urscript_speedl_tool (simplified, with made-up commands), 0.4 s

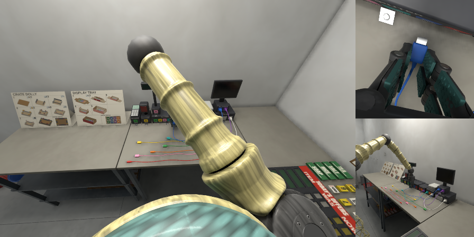R -32 713 732, 0 100 5, 100 0 6, 20. Base. Head -27 42. Camera 763, 0 67 74, 100 0 0

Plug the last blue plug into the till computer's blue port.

speedl(in_tool([0.034, -0.002, 0.003, 0.00, 0.00, 0.02]), a=5)
rq_move(255)
set_base([0.000, 0.000, 0.000])
set_head([0.00, 0.00])
